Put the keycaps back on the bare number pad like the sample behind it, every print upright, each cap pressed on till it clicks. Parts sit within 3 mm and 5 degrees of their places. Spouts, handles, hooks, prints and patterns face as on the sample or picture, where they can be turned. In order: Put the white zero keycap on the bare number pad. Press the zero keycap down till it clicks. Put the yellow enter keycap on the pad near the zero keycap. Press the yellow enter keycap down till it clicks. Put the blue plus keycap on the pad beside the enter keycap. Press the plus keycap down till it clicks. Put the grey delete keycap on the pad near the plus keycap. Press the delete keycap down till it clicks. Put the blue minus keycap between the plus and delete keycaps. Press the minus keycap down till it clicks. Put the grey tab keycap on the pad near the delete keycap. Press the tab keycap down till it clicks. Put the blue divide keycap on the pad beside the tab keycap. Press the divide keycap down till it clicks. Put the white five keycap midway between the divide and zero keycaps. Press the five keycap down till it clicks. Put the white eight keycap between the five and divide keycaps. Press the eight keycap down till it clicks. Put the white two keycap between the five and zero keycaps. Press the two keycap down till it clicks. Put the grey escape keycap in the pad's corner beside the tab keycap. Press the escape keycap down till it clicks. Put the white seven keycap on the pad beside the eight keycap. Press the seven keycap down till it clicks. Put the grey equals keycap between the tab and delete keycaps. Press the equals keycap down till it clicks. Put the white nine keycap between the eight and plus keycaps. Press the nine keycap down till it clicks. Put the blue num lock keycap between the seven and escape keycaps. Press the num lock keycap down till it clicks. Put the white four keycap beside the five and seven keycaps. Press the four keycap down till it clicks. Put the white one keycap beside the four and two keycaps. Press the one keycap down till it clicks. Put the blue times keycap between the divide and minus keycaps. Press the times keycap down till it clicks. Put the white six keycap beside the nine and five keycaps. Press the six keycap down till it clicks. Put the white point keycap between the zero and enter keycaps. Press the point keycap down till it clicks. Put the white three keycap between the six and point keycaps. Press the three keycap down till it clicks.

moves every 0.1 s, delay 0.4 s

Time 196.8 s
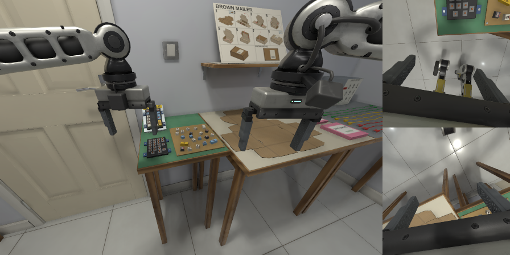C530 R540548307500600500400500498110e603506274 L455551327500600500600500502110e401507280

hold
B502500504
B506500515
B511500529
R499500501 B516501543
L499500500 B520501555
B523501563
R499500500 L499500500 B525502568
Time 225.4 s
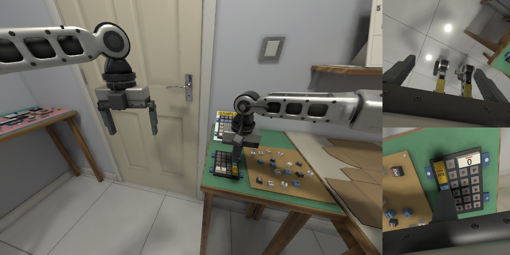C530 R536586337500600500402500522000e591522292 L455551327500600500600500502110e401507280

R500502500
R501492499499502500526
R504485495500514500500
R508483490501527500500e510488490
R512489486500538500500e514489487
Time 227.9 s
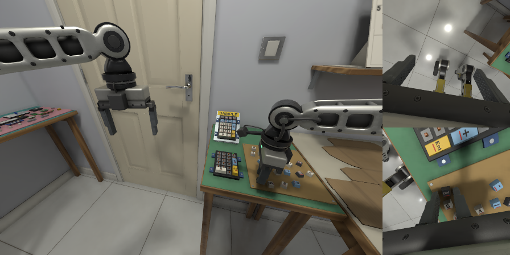C530 R552588319500600500536500593026e608518276 L455551327500600500600500502110e401507280

hold
R500500500500500500474
hold
hold
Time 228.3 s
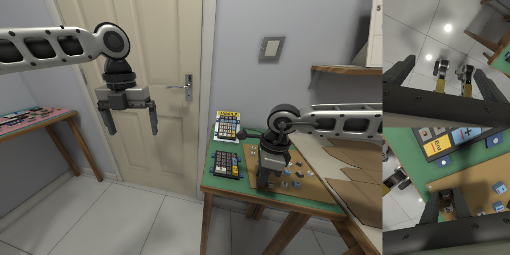C530 R552590319500600500536500593026e608520276 L455551327500600500600500502110e401507280

R500500500
hold
hold
R500494500
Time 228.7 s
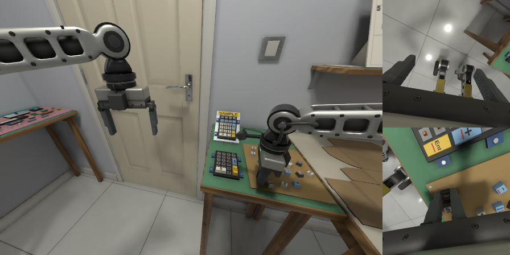C530 R552590319500600500536500593015e608520276 L455551327500600500600500502110e401507280

R500488501500501500500
R497487506500508500500
R494489512500517500500
R492489520500527500500
R489489526500536500500
R487492530500540500500e476490518
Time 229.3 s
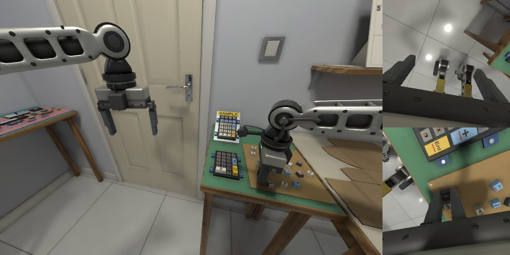C530 R551586319500600500538500592015e608519276 L455551327500600500600500502110e401507280

R487496531501541500500e474490518
R487499531501542500500
R488501530500542500500
R489503527500538500500
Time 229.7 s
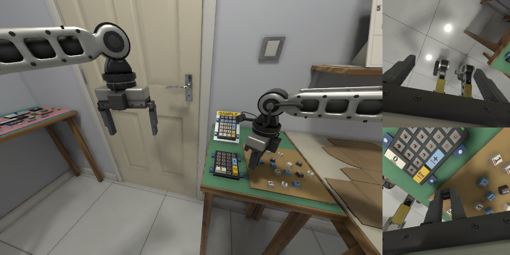C530 R547582329500600499575501566015e602516281 L455551327500600500600500502110e401507280

R490505523501533500500
R493506516501523500500
R496505509500513500500
R499503504
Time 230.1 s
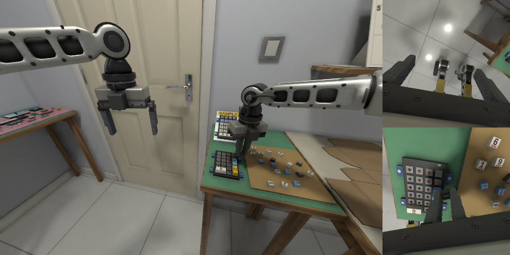C530 R541581342500600500600500509015e590513289 L455551327500600500600500502110e401507280

R500501501500501500500
hold
hold
R500504500
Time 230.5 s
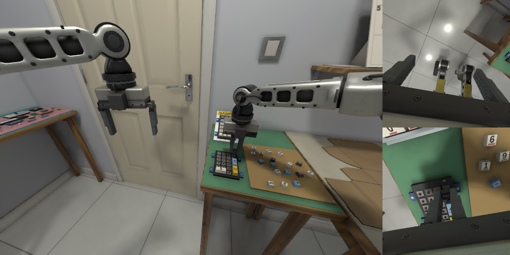C530 R538584348500600500598500478015e583515293 L455551327500600500600500502110e401507280

R500507500
R501508500
R500506500
R500504500
R500502500500500500510
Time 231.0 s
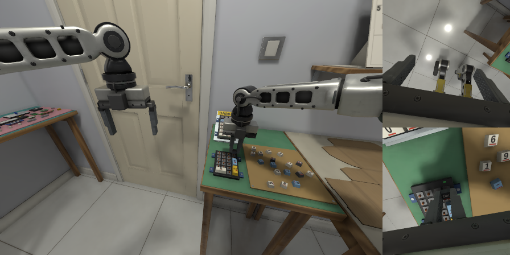C530 R538585349500600500598500478015e583515293 L455551327500600500600500502110e401507280

R500501500500500500507
hold
hold
R500499500
